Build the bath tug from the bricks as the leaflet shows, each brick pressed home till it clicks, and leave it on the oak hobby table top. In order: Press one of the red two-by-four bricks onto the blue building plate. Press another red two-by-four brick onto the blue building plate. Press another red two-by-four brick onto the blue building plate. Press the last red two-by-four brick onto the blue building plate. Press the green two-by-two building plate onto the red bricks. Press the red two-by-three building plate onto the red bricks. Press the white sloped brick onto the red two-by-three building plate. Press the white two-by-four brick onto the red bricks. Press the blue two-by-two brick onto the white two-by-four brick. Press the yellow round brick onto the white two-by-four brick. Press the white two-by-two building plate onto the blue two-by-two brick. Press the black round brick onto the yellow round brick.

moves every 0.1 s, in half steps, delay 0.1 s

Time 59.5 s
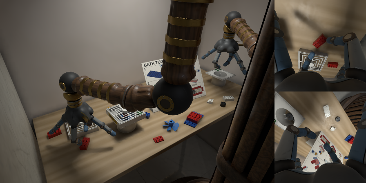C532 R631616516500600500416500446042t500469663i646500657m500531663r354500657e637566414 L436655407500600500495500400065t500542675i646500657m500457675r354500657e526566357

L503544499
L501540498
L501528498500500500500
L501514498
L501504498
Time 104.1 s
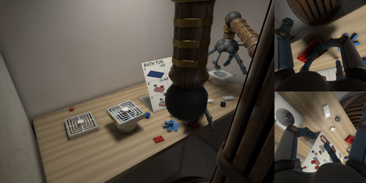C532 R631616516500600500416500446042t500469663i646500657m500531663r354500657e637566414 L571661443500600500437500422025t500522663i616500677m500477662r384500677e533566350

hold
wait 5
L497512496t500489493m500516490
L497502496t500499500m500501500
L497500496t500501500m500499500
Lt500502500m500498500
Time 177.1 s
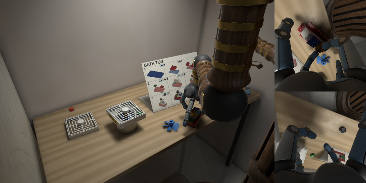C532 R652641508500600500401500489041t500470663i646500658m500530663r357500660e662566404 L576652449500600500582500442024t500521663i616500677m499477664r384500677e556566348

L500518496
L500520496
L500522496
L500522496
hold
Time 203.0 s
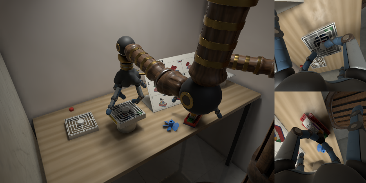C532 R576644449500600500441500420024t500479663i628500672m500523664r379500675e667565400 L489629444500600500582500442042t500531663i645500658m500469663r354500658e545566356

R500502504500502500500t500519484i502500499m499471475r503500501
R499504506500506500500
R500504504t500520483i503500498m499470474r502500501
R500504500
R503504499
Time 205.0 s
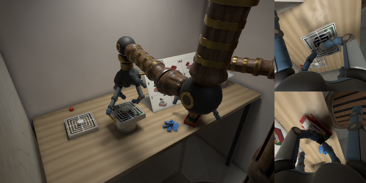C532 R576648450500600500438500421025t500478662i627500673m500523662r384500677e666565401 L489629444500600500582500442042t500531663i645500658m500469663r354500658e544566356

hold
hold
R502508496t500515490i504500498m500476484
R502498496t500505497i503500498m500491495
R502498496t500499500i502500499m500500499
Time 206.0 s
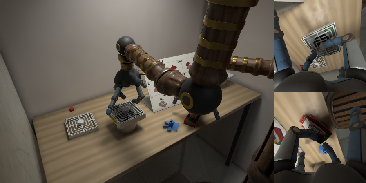C532 R576646450500600500438500421033t500474662i630500670m500526663r376500673e666565401 L489629444500600500582500442042t500531663i645500658m500469663r354500658e545566356

R507458504i514500490r483500490
R515436515t500498500i512500491m500503500r487500491
R535422535t500497500i508500493m500504500
R555416557i505500496r494500495
R567424573i504500497r495500496
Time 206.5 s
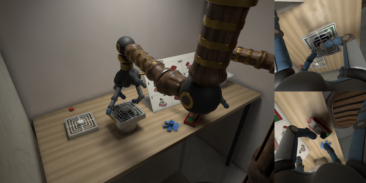C532 R583629458500600500438500421041t500470663i642500661m500530663r360500663e669564399 L489629444500600500582500442042t500531663i645500658m500469663r354500658e545566356

R576442582r495500496
R578466586i502500498r495500496
R578486583i501500499r497500497
R572496578
R564498567
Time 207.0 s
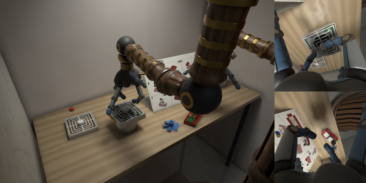C532 R605621482500600500439499421042t500470663i646500658m500531663r355500658e668564400 L489629444500600500582500442042t500531663i645500658m500469663r354500658e545566356

R544498545
R524498522
R510498507
hold
hold
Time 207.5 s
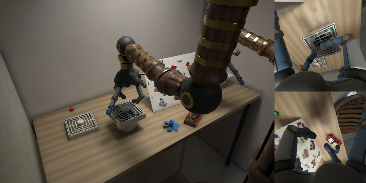C532 R609621487500600500439500421042t500470663i646500658m500531663r354500658e667565402 L489629444500600500582500442042t500531663i645500658m500469663r354500658e545566356

hold
hold
R501500498
hold
hold
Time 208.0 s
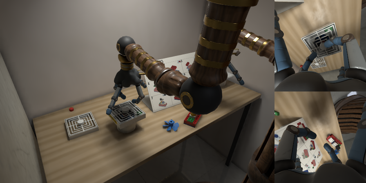C532 R609621487500600500438500421042t500470663i646500658m500531663r354500658e667565402 L489629444500600500582500442042t500531663i645500658m500469663r354500658e545566356

hold
hold
hold
hold
hold
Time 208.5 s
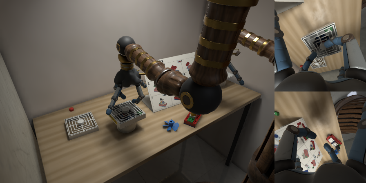C532 R609621487500600500438500421042t500470663i646500658m500531663r354500658e667565402 L489629444500600500582500442042t500531663i645500658m500469663r354500658e545566356

done
